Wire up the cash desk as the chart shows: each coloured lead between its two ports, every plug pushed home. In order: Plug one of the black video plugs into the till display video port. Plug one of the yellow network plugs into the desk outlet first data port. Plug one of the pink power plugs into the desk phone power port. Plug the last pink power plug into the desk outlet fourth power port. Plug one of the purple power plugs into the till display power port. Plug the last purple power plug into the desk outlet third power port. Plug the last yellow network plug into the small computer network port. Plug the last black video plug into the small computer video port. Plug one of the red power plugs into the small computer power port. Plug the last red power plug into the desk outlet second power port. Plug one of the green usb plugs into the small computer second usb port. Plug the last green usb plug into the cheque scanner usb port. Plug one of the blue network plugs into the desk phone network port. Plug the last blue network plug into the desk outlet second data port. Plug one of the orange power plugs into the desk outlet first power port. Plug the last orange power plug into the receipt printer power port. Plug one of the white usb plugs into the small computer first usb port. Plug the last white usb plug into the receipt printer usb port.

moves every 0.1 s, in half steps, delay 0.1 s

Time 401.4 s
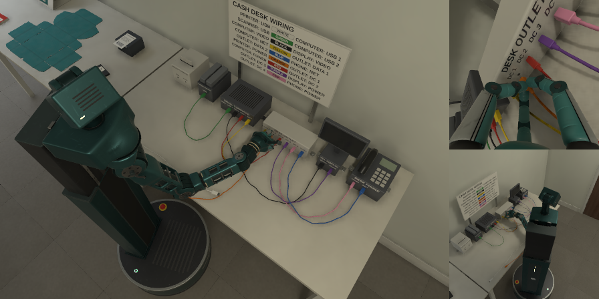C557 R548806457548563561461578450001t500498647i511506651m489506651e453787387

R503500506t500499500i474491482m527491482
R503500506i474491482m527491482
R503500504i474491482m527491482
R503498504i474491483m527491482
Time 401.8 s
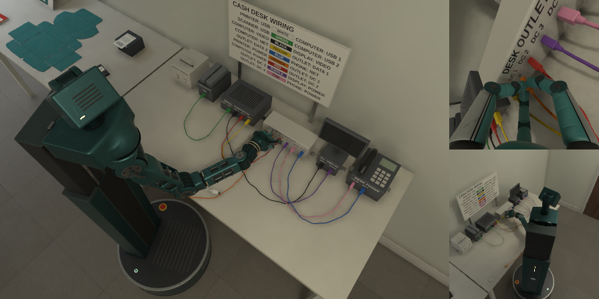C557 R549806458548563561461578450002t500497647i511506651m489506651e454786388

R503500504i474491483m527491482
Ri474491483m527491482
Ri474491483m527491482
Ri474491483m527491482
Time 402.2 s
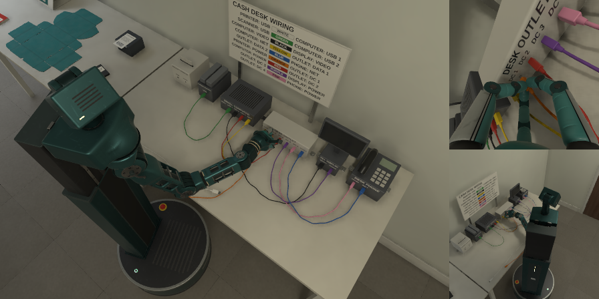C557 R549806459548563561461577450002t500497646i511506651m489506651e454786388

Rt500504499i469488477m532488476
Rt500513492i461482463m540482462
Rt500514491i460482461m541481460
R503502506t500513490i460481460m541481459
R505504509t500512491i460481460m541481460
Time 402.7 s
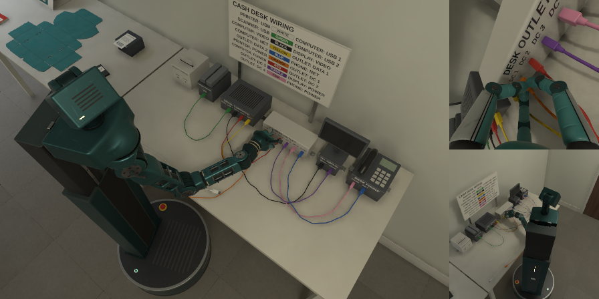C557 R549806459548563561461578450000t500499646i511506650m489506651e454786388

R507504511i460481460m541481459
R508504513i459481461m541481460
R510504513i460482461m541481460
R510504515t500511492i459482460m541481459
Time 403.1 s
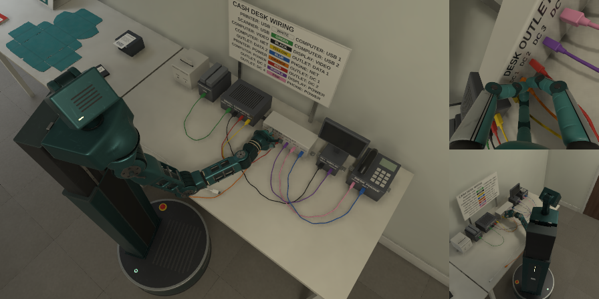C557 R549806459548563561461578450000t500500646i511506650m489506650e455785389

R510504515i459481460m541482459
R510504515t500510493i460482461m541482460
Rt500517486i464479465m537479465
hold
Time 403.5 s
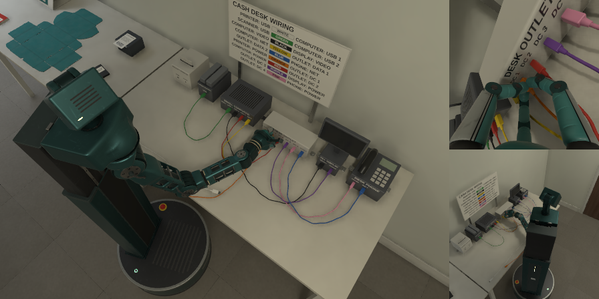C557 R550806460548563561461578450000t500500645i511506650m490506650e456785389

hold
Rt500515488i463479465
Rt500514489
Rm537479464
Rt500511492i470483476m530483475
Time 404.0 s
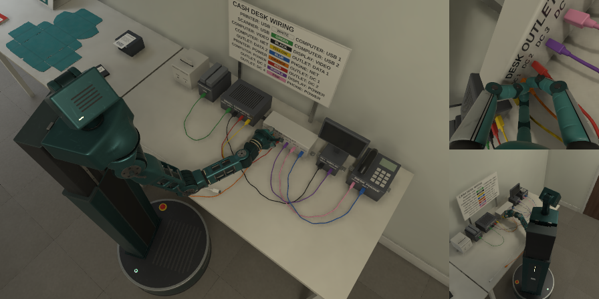C557 R550806461548563561461578451001t500501644i511506650m489506650e456785390

R501502504t500504498i488493494m512493494
R498500500t500499500i500500501m500500501
R498500500t500498500i501500500m499500500
R498502500t500497500i501500499m499501499
hold
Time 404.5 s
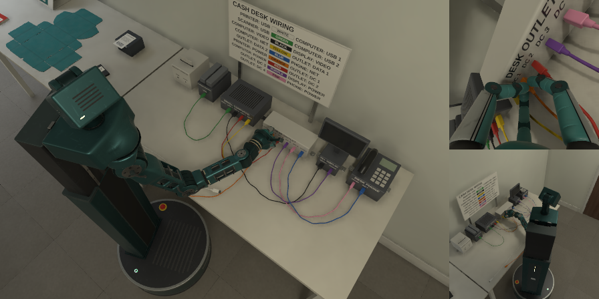C557 R550806460548563561461578450004t500500644i514508651m487507651e456785389

Ri500500499
R496498498
R495496495
R491490489
R486484482i498499499
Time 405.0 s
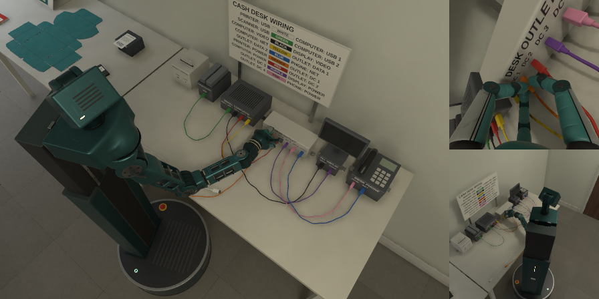C557 R550806460548563561461578450005t500499644i515508651m487507651e455786389

R476482471
R470480464t500494503i499500500
R478476465t500489506i501501501m498501501
R491476473t500488507i502501502
